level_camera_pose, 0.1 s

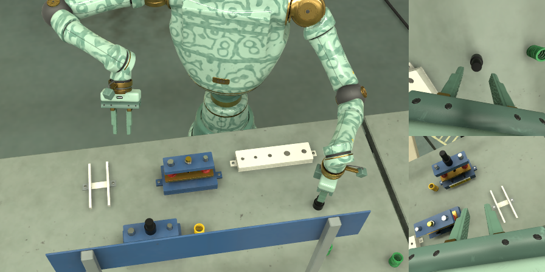R -242 1264 918, -2 82 -57, -100 0 3, 30. L 374 1426 803, 0 100 0, -37 0 -93, 50. Base. Camera 1528, 0 82 58, 100 0 0
R439816480498582443400500503030 L594857451500600500463500407050 B500500500

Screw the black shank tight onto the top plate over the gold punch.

L594858451
